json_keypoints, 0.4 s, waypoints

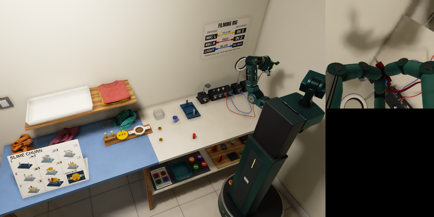R 220 456 1231, 61 1 -79, -79 -2 -61, 8, tips 0 -7 135, 15 9 137, -11 6 136. Base. Camera -1035 -581 2196, 26 69 -68, 93 -38 -2
{"arm": {"points": [146.5, 455.5, 1326.5, 230.7, 456.7, 1240.0, 208.4, 456.1, 1222.8], "thumb": [0.0, -6.9, 134.7], "index": [15.3, 8.8, 137.1], "middle": [-10.9, 6.3, 135.9]}, "base": [0.0, 0.0, 0.000]}

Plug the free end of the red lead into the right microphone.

{"arm": {"points": [143.7, 455.6, 1326.8, 226.6, 456.7, 1239.3, 207.4, 456.2, 1224.4], "thumb": [0.0, -6.6, 134.9], "index": [12.0, 6.9, 134.5], "middle": [-9.7, 5.2, 134.6]}, "base": [38.1, 0.1, 0.005]}
